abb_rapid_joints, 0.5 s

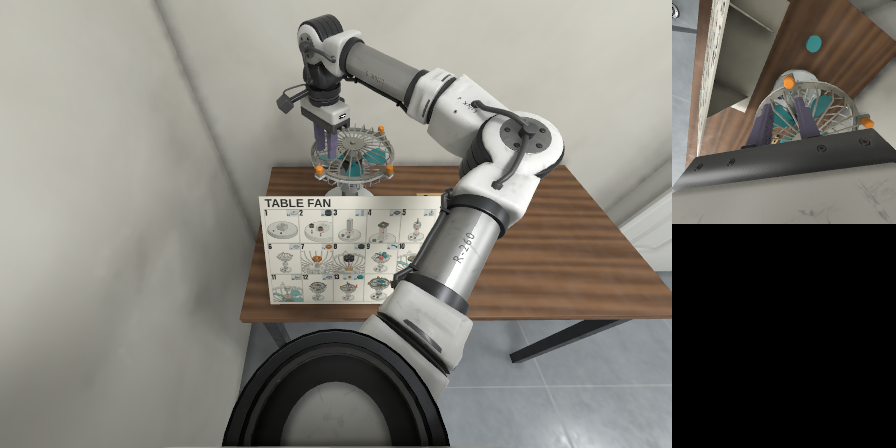R joints 43 105 -84 89 -76 97 -84, 782 22 314, -1 -1 -100, 75 66 -1, 31. Torso joints 676. Base. Head 0 52. Camera 246 0 701, 62 0 -78, 0 -100 0
MoveAbsJ [43.5,104.5,-83.9,89.2,-75.7,97.0,-84.0], vmax, fine, tool0;
g_MoveTo 30.6;
Set_torso [676.1];
Set_base [0.0,0.0,0.0];
Set_head [0.0,51.6];

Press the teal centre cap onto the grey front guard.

MoveAbsJ [30.7,101.9,-91.7,81.3,-79.8,92.7,-63.2], vmax, fine, tool0;
g_MoveTo 65.6;
Set_base [0.2,-0.1,0.0];
Set_head [-0.2,51.4];
